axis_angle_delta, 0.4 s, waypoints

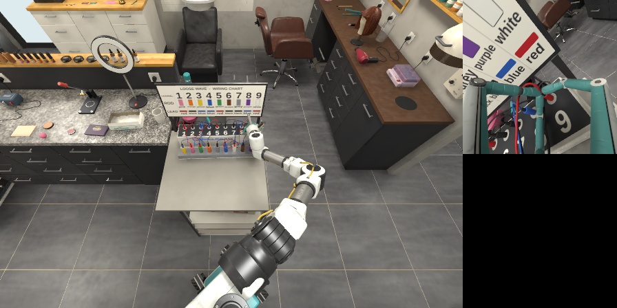R 621 -745 1026, 70 -55 -45, -49 8 -87, 0, tips 0 -3 165, 9 5 166, -5 3 165. Base. Head -42 57. Camera 25 -59 2044, 40 -35 -85, -66 -75 0

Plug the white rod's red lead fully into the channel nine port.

position: 0.3 0.0 0.4; rotation: 0.43 -0.82 0.39 0.1; gripper: 0.4; thumb: 0.0 1.2 -0.8; index: -1.6 -1.0 -1.0; middle: 1.3 -0.7 -0.8
base: 0.0 0.0 0.0
head: 0.1 0.0
